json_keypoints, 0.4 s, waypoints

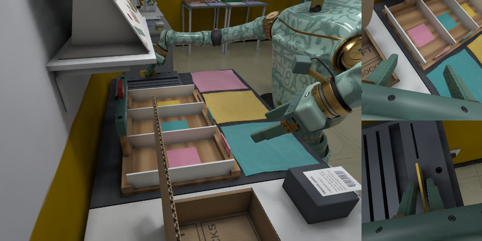R 716 -402 50, 57 -3 -82, -5 -100 0, 19. L 533 404 234, 47 -52 -71, -74 -67 1, 83. Base. Camera 800 751 522, -18 -80 -57, -97 23 -1
{"right": {"points": [647.3, -398.6, 147.9, 717.0, -382.2, 49.6, 715.1, -421.3, 49.6]}, "left": {"points": [476.6, 467.0, 319.1, 494.6, 369.6, 234.0, 571.0, 439.0, 233.2]}, "base": [0.0, 0.0, 0.000]}

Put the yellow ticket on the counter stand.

{"right": {"points": [646.9, -399.5, 148.2, 716.3, -391.7, 50.1, 715.7, -411.8, 50.1]}, "left": {"points": [476.8, 467.1, 319.3, 494.9, 369.6, 234.1, 571.2, 439.0, 233.4]}, "base": [-0.1, -0.5, -0.001]}
